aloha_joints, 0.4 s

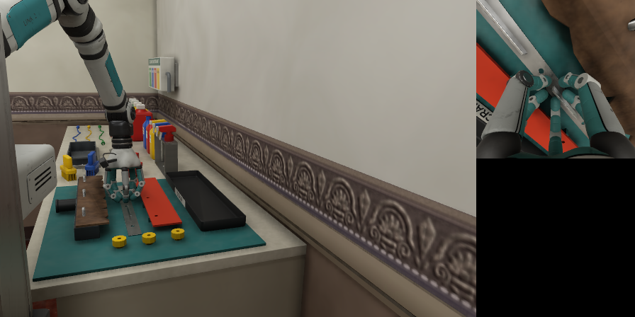R joints 15 54 86 -4 46 -24, 610 -162 26, -11 -3 -99, 97 20 -12, 28, tips 0 -25 147, 21 -7 147, 12 16 145, -12 16 145, -21 -7 147. Torso joints 739. Camera -502 -309 411, 96 -17 -23, -17 -99 3
[0.263, 0.943, 1.501, -0.077, 0.802, -0.411, 0.17, 0.000, -0.025, 0.147, 0.021, -0.007, 0.147, 0.012, 0.016, 0.145, -0.012, 0.016, 0.145, -0.021, -0.007, 0.147, 0.739]

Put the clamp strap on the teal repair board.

[0.263, 0.942, 1.499, -0.077, 0.805, -0.411, 0.22, 0.000, -0.024, 0.147, 0.023, -0.007, 0.147, 0.016, 0.023, 0.148, -0.016, 0.022, 0.148, -0.023, -0.007, 0.147, 0.739]
